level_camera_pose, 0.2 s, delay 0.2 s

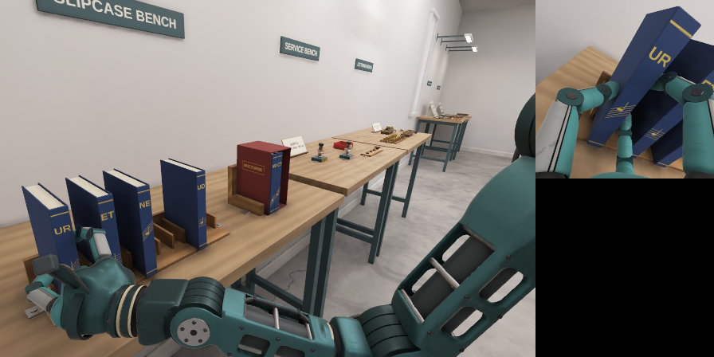R -298 275 361, -79 0 62, 62 0 79, 43, tips 0 -16 153, 32 18 153, -32 18 153. Base. Camera 377, 2 32 95, 100 -5 0
R426569340421500562562500579043t500500500i500500500m500500500 B500500500

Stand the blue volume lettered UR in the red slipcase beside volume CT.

R428568339421499561561500579028t500524487i493496498m505497498
